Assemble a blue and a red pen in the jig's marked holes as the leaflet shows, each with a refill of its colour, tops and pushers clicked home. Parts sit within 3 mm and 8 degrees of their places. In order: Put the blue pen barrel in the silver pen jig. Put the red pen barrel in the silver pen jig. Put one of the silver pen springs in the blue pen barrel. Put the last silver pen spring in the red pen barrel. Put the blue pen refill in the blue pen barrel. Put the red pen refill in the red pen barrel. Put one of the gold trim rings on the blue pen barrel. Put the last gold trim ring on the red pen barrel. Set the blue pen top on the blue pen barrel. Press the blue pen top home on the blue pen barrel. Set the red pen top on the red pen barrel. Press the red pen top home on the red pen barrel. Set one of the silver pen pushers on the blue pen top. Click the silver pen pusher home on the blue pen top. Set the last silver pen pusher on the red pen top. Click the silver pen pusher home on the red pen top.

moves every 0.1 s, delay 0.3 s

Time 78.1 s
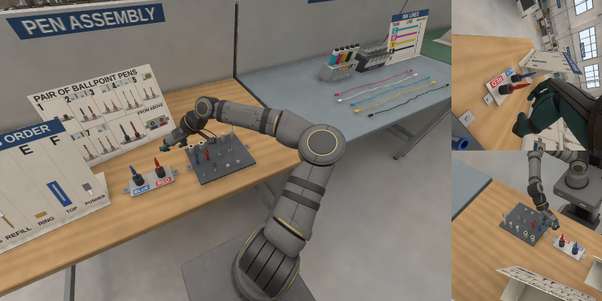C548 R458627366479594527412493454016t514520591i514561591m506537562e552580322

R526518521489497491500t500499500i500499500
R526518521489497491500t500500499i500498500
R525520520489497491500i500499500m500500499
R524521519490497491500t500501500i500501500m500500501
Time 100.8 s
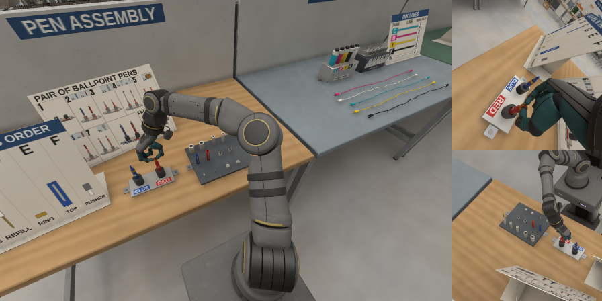C548 R440629355521598501408520467004t515527590i515549592m506537558e521574326

R500508501
R500506501
hold
hold
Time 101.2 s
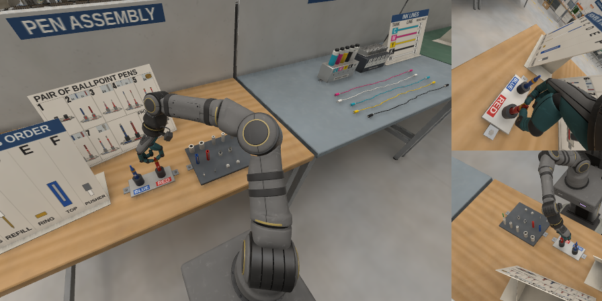C548 R440631355521598501408520468004t515527590i515549592m506537558e521574327

hold
hold
hold
Rt500501500
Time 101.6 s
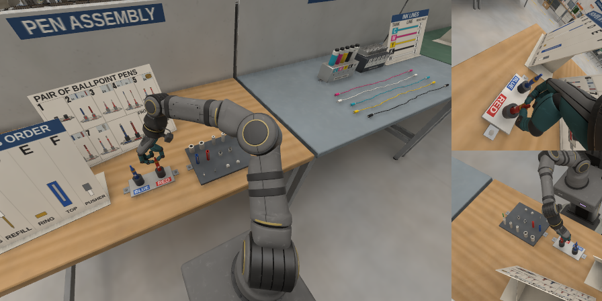C548 R440632355521598501408520467004t515527590i515549592m506537558e521575327

Rt500499500i500499500
Ri500501500
Rt500498500i500502500
Rt500497500i500503500
Rt499494500i499508500m500500501
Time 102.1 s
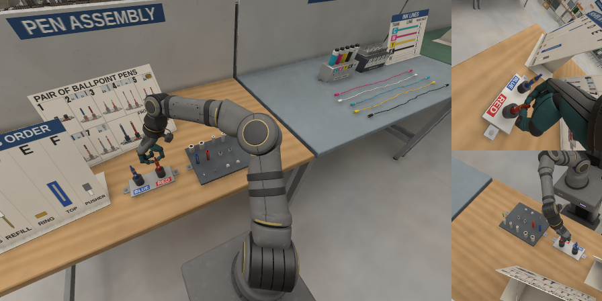C548 R440632355521598501408520467004t515526590i515549592m506537558e521575327

Rt500496500m500500503
hold
Rm500500503
hold
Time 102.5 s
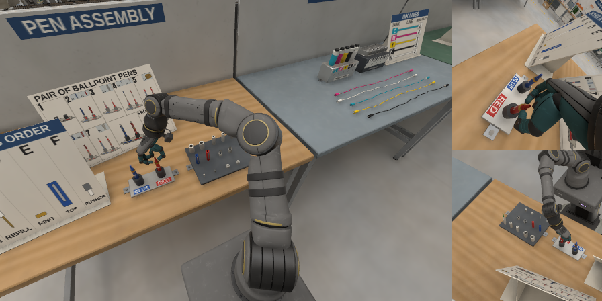C548 R440632355521598501408520467012t514521590i515556592m506537559e521575327

R501496500
R501490500
R500482500
R500475500
R500471500
